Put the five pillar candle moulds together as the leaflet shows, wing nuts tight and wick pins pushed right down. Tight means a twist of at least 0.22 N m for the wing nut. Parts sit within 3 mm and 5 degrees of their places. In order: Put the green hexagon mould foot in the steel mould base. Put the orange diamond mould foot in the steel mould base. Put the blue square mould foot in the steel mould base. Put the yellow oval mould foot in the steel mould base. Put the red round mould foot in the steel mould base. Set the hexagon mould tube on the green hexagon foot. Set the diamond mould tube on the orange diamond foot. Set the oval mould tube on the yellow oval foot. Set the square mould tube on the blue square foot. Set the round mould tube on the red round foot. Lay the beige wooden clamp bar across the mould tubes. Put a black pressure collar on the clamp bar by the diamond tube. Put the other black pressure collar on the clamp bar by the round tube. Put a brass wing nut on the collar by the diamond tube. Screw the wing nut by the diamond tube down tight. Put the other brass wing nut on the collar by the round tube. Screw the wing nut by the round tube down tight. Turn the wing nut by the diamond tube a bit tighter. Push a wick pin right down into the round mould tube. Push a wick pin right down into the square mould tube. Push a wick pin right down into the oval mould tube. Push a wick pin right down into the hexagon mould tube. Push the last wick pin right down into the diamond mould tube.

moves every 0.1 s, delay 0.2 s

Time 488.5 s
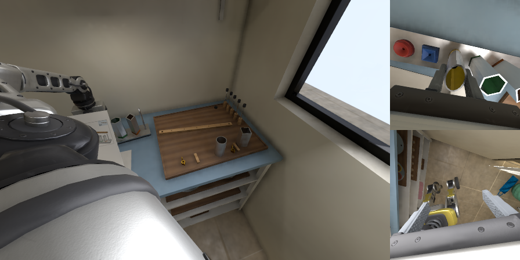C543 R573536233500600500572500431110e586480162 L392613373500600500593499538036e399524310 E543544

hold
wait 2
L500501500500500500510
L500501500500500500509
L500499500
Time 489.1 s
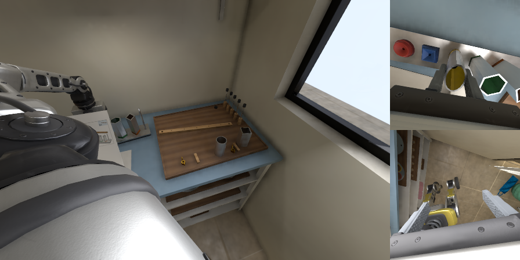C543 R573536233500600500572500431110e586480162 L392613373500600500593499538047e399524310 E543544

L500490500
L500478500
L505468499
L512464499500501500515
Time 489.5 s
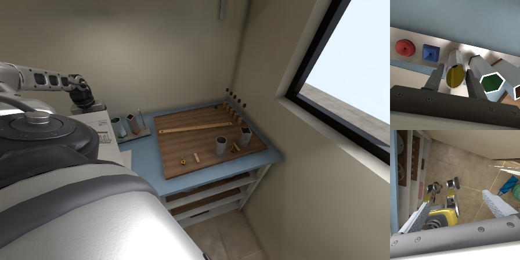C543 R573536233500600500572500431110e586480162 L392608373500600500593500538045e398522308 E543544

L525472499
L539485499499502500500
L550495498499503500500e501500502
L554500498500503500500
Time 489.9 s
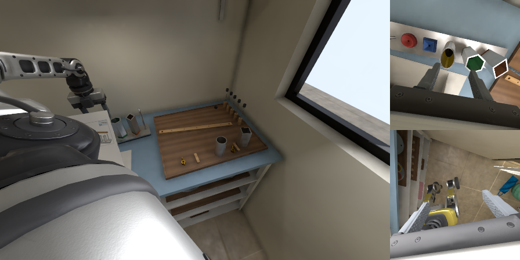C543 R573536233500600500572500431110e586480162 L402597373500600500593500536060e397517305 E543544

L556501498500503500500
L556502497499504500500
L556501498500504499500
L555501498500503499500
